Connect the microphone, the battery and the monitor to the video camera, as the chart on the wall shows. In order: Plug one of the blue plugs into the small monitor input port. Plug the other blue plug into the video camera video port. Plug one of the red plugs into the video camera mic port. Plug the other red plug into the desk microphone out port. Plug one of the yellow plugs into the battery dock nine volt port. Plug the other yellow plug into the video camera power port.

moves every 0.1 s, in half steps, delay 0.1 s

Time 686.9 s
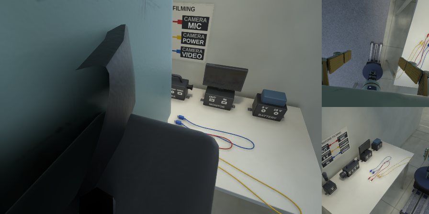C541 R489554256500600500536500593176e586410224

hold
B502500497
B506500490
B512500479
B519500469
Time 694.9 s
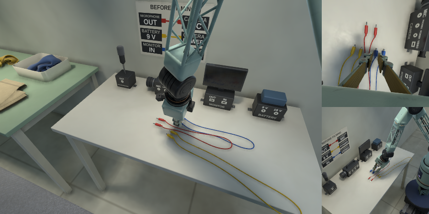C541 R521644392509591539540460583022e533455322

R500512500
R500508500
R500506500
R500506500
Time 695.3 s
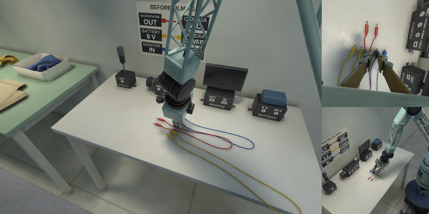C541 R521646393509591540540460583022e532457324

R505506505505500497500
R505506512509500496500
R505508514509500496500
R505510514507500498500
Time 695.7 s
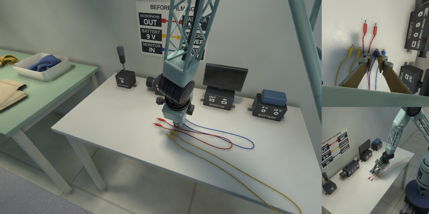C541 R522647394511589543539456581022e531459325

R505508512500500500500
R504506507495500503500
R505504503489502503500
R503502503486500505500
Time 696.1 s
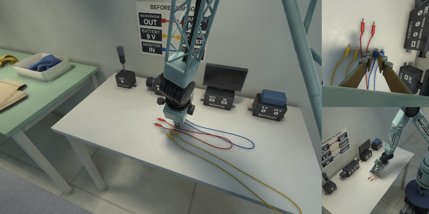C541 R523648396511590543539456581022e530460327

R503502503484500506500
R501502504486500509500
R499502506487500509500
R499502504490500508500
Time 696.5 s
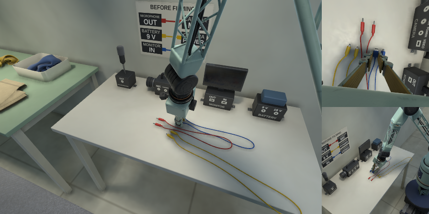C541 R523648397507594533541467585022e536459328

R499502504491500504500
R499502504493500504500
R501502504493500504500
R501500504495498505500
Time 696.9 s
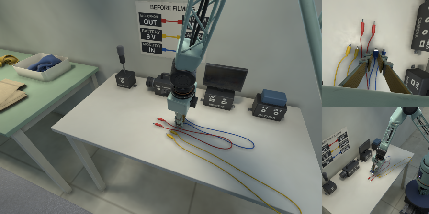C541 R523649397504596526543475587022e539459330

R499502504493498504500
R503502503492500506500
R503502503490500506500
R501502502488500505500
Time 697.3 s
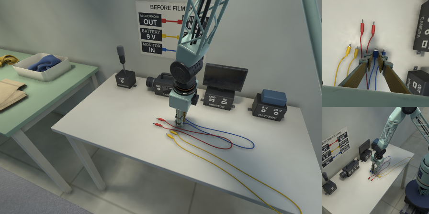C541 R524649397501598521543481588022e541460331

R500504502486500507500
R500504500486500509500
R500506502481500510500
R500508502481500510500
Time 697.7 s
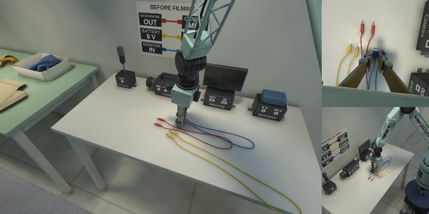C541 R524648398496599511544492590022e545461334

R501510502488500507500
R500512502
hold
hold
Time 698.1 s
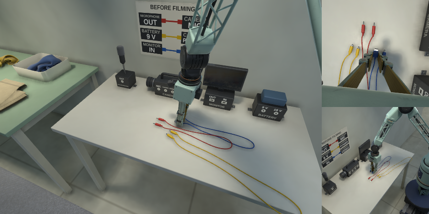C541 R524648398492600505544499590022e548462337

R500498502498500501508
R500488500
R502486499
hold
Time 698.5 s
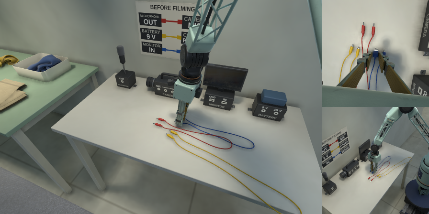C541 R523646398492600504544500590030e548461336

hold
hold
R500500500
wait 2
R501504502
R501508502500502500500
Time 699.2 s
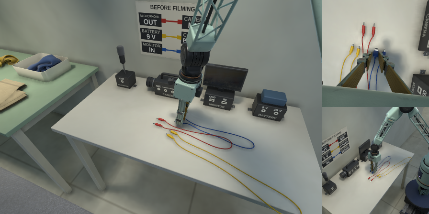C541 R524646398492600504544500590030e549461336

R500514502
R500514500
R500514502
R498516500498500500500
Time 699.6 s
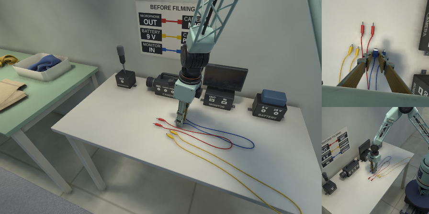C541 R524647398492600505545500589029e548462337

hold
hold
hold
R498506500498500501495
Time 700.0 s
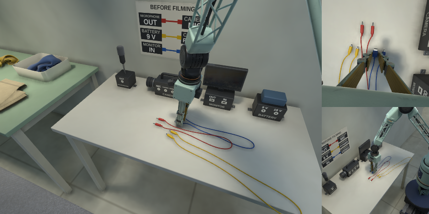C541 R524648399493600505545499589029e548462337

R498500500
R499500498
R497502495
R498502493
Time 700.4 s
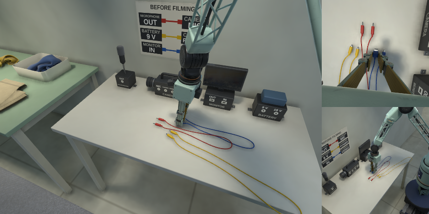C541 R524648398492600505545499589024e548462337

R498504493
R498506493
R498508493
R499510498
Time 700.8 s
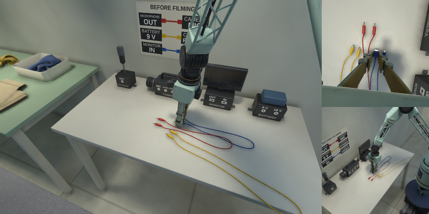C541 R523648397492600505545500589024e548462336

R500510500
hold
hold
R501508502498500500490
R502506500498500500490
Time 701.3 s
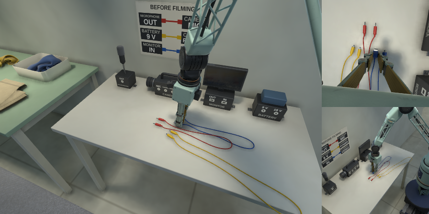C541 R523648396492600505545499589024e547462337

R502506500498500500490
R502508500498500501490
R502506500500500502490
R502506500500500500490
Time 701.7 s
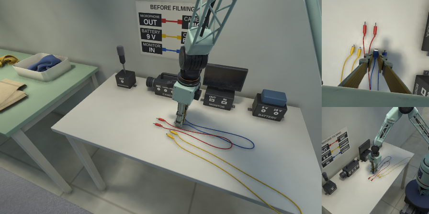C541 R523648396492600504545500589020e547462337

hold
hold
R506474501
R514442503500506500500
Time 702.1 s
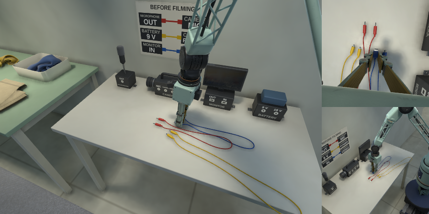C541 R523648396492600504545500589020e547462337

R530418505500530500500
R547422509500554500500
R569440513498568500500
R583460516499572498500
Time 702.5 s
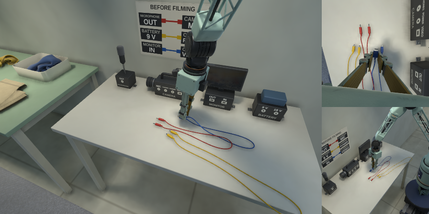C541 R529634397492600506562500578020e554453327

R590480520499574498500
R592486518499574496500
R592492518499574494500
R592496518499574494500
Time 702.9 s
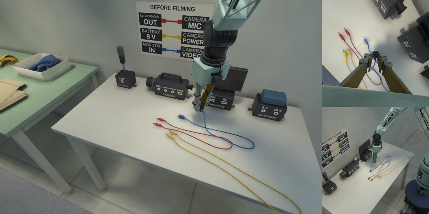C541 R547628401495600508594501535020e564450323

R594500521499572494500
R593506525499570494500
R585518533501558494500
R575530539501540496500
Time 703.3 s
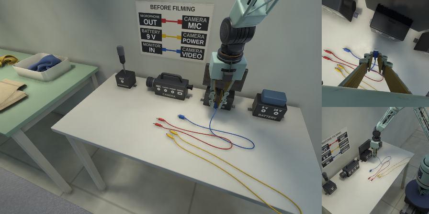C541 R567628405501600508598500482020e572450326

R552538539501520496500
R528540536
R512532528
R506522518
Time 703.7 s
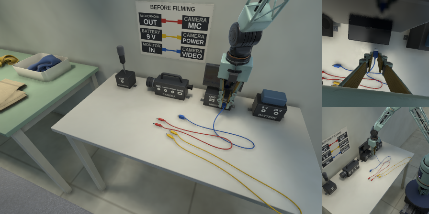C541 R579635413503600506593499464020e577457335

R502510509
hold
hold
hold
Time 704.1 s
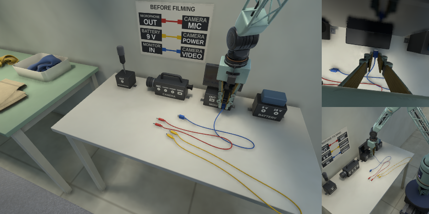C541 R579638415505600507593498464020e577459338

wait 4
R501500502
R503500505502502500500
R504500507
R504500509
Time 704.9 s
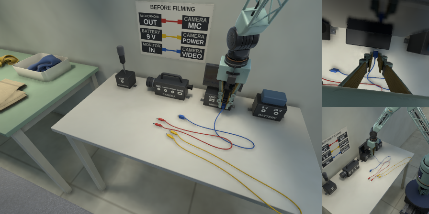C541 R580638415505600508593499463020e577459338

R504500509
R504500509
R503500511
R504500515
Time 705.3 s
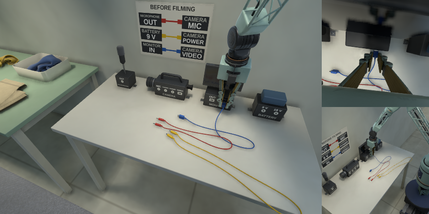C541 R580637417504600507593499463020e578459339

R504500515
R504500515
hold
hold
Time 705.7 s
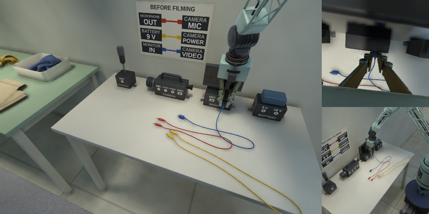C541 R581637418504600507593499463020e578460340

R501500504
R500500500
R499500498
hold
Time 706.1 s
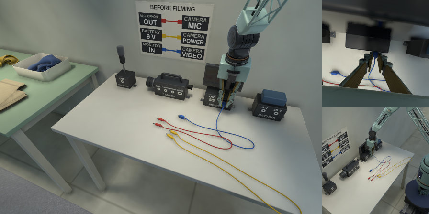C541 R581637418504600508593499463020e578460339

hold
R500498500498500500510
R500500500500500500507
hold
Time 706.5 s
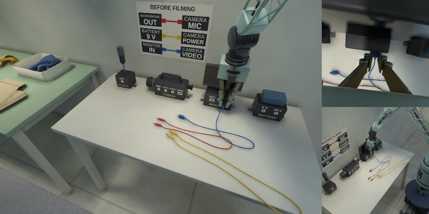C541 R581637418505600508593499463020e578460339

hold
R498484493
R492460482
R477442470499490498500
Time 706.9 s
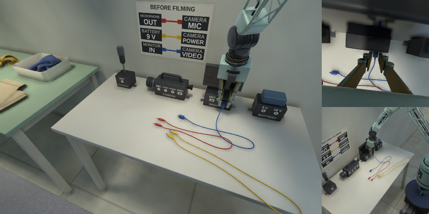C541 R581637418505600508593499463027e578459338

R451444463496472491500
R432460465496456485500
R425478469495444480500
R426494474497438479500
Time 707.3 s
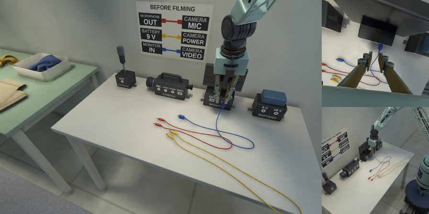C541 R571625411509599509598493481027e571451327

R423500477499436479500
R423502477503436480500
R423504477505436481500
R425504478506438483500
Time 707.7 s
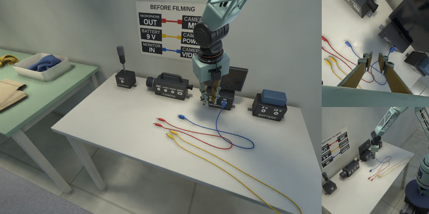C541 R555625406519597515594477527027e557450322

R427506480510440486500
R434510482509446488500
R444510484510454492500
R453512489510460494500
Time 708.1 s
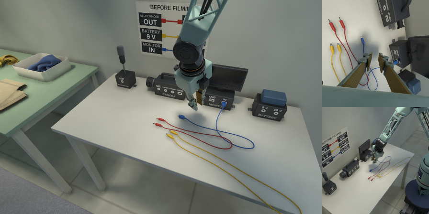C541 R540626402522593530569463562027e546449316

R459514490507464496500
R462524495507470496500
R467534498507476498500
R469540501506478499500
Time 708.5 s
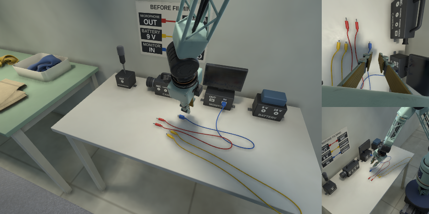C541 R531629400517589541548456575027e541449315

R481540504504484501500
R489544510
R495538511
R498526508
